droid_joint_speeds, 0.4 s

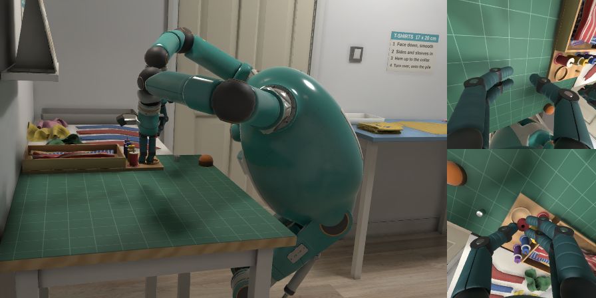R joints 146 39 -95 100 117 -76 31, 426 45 119, 0 0 -100, 58 82 0, 10, tips 0 -14 145, 12 15 146, -12 12 146. L joints 69 100 -29 128 -69 69 -20, 426 237 91, 13 -38 -92, 30 -86 40, 26, tips 0 22 145, 12 -21 146, -12 -21 146. Torso joints 350. Base. Camera 207 1540 412, 0 -98 -22, -100 -1 6

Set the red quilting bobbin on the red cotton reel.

[-0.07, -0.22, -0.01, -0.50, 0.01, -0.10, -0.11, 1.00, 0.000, 0.000, 0.000, 0.000, 0.000, 0.000, 0.000, 0.000, 0.000, 0.00, 0.00, 0.00, 0.00, 0.00, 0.00, 0.00, 0.79, 0.000, 0.000, 0.000, 0.000, 0.000, 0.000, 0.000, 0.000, 0.000, 0.000, 0.000, 0.000, 0.000]
